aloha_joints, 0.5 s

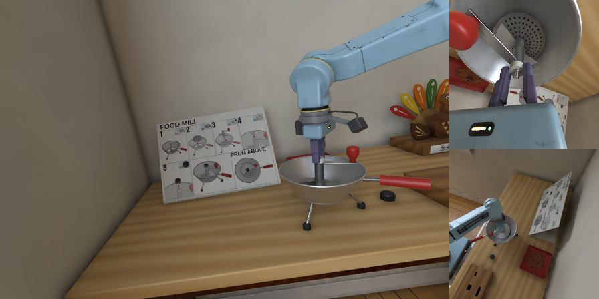R joints 0 34 63 91 -57 89 -4, 443 325 150, 1 1 -100, -71 70 0, 23. Torso joints 416. Camera -30 531 338, 96 3 -26, -2 -99 -17
[-0.002, 0.591, 1.099, 1.580, -0.996, 1.545, -0.072, 0.31, 0.416]

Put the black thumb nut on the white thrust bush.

[-0.010, 0.586, 1.095, 1.573, -0.999, 1.560, -0.077, 0.50, 0.416]
